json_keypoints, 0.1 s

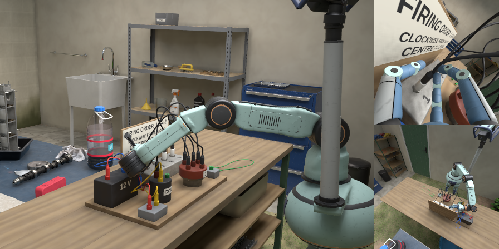R 652 115 998, 38 -92 -10, -91 -39 13, 22, tips 0 -34 146, 10 6 147, -10 6 147. Base. Camera -240 1413 1491, 47 -85 -24, -87 -49 3
{"arm": {"points": [606.6, 224.9, 1010.3, 671.4, 122.9, 995.3, 633.4, 106.5, 1000.5], "thumb": [0.0, -34.1, 146.4], "index": [9.6, 5.7, 147.1], "middle": [-9.7, 5.8, 146.7]}, "base": [0.0, 0.0, 0.000]}

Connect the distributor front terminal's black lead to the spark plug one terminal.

{"arm": {"points": [606.5, 225.2, 1009.9, 670.0, 122.6, 995.0, 634.6, 107.3, 999.9], "thumb": [0.0, -34.2, 146.4], "index": [8.6, 4.5, 146.3], "middle": [-7.1, 2.9, 146.6]}, "base": [0.0, 0.1, 0.000]}
